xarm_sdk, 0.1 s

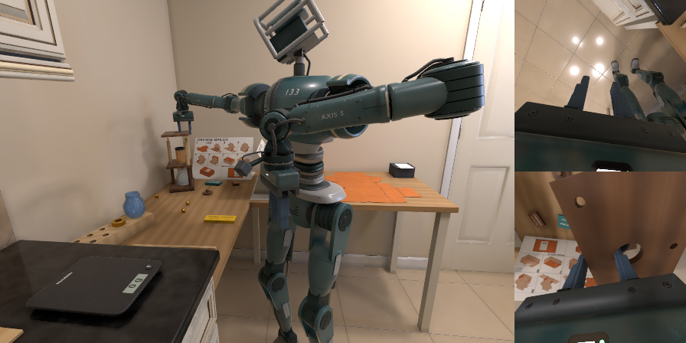R 137 -803 346, -7 -18 -98, 91 -42 1, 44. L 371 272 271, -1 0 -100, -35 -94 0, 37. Base. Camera 727 672 536, -58 -77 -28, -79 61 -3
right.set_servo_cartesian([137.1, -803.4, 346.2, 179.5, 11.0, 65.3])
right.set_gripper_position(339)
left.set_servo_cartesian([370.7, 271.9, 271.2, -179.9, 0.5, -20.2])
left.set_gripper_position(285)
base.move(0.0, 0.0, 0.0)

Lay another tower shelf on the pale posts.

right.set_servo_cartesian([137.3, -803.7, 347.2, 179.5, 11.1, 65.2])
right.set_gripper_position(261)
left.set_servo_cartesian([370.7, 272.2, 271.0, -179.9, 0.5, -20.2])
base.move(0.1, 0.1, 0.0)
